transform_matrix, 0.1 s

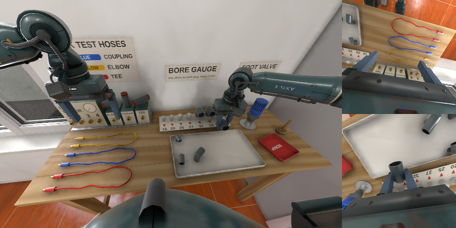R 442 -275 114, -1 -1 -100, 7 100 -1, 30. L 392 187 247, 0 0 -100, 0 100 0, 110. Base. Camera 113 -9 481, 75 -8 -66, -11 -99 0
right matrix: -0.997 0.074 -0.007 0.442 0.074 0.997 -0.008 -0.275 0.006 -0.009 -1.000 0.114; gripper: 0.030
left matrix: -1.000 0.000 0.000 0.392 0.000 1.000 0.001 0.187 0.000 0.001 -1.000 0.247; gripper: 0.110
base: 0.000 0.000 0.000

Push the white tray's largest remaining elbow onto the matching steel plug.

right matrix: -0.999 0.048 0.004 0.487 0.048 0.999 -0.001 -0.228 -0.004 0.000 -1.000 0.127; gripper: 0.017
left matrix: -1.000 0.000 0.000 0.391 0.000 1.000 0.000 0.187 0.000 0.000 -1.000 0.247
